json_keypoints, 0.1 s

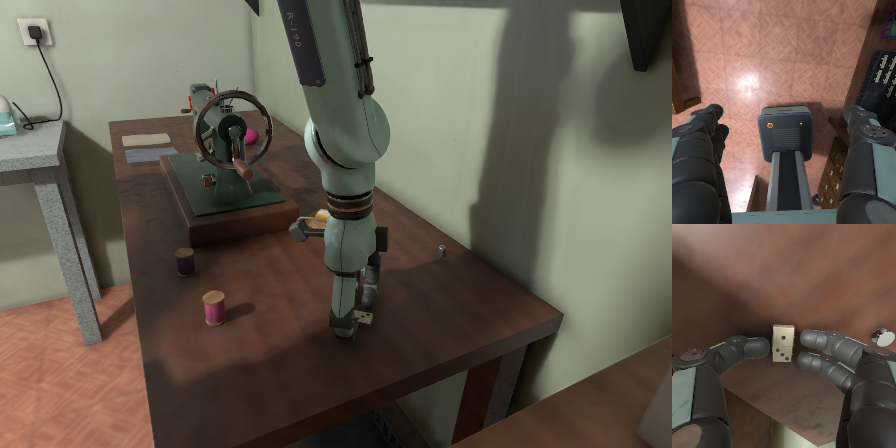R 103 -706 6, -4 -7 -100, 63 -78 3, 34, tips 0 -28 159, 15 28 160, -15 28 160. L 577 -12 213, 0 0 -100, 0 -100 0, 152, tips 0 92 177, 15 -91 178, -15 -91 178. Camera -286 -374 426, 71 -53 -46, -59 -81 3
{"right": {"points": [108.1, -697.6, 125.8, 86.3, -685.4, 5.3, 120.1, -727.2, 7.0], "thumb": [0.0, -28.4, 158.9], "index": [15.2, 28.1, 160.2], "middle": [-15.2, 27.8, 160.2]}, "left": {"points": [577.0, -11.6, 332.7, 577.2, -97.7, 212.7, 577.0, 74.6, 212.7], "thumb": [0.0, 92.1, 176.6], "index": [15.2, -90.6, 178.0], "middle": [-15.2, -90.6, 178.0]}}

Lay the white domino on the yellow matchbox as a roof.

{"right": {"points": [108.3, -697.1, 123.7, 88.6, -687.7, 3.3, 118.3, -724.3, 4.8], "thumb": [0.0, -26.7, 158.7], "index": [15.2, 23.1, 160.3], "middle": [-15.2, 22.9, 160.2]}, "left": {"points": [577.0, -11.3, 332.9, 577.1, -97.5, 212.9, 577.0, 74.8, 212.8]}}
